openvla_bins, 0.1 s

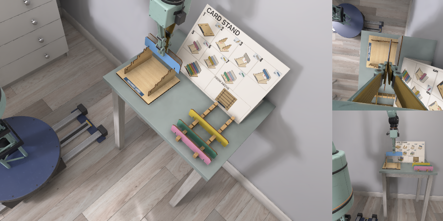R -12 -241 1032, -13 51 85, 70 -56 44, 3. Base. Camera 947, 14 -50 -86

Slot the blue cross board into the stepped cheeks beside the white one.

126 128 133 128 128 129 0 128 128 128
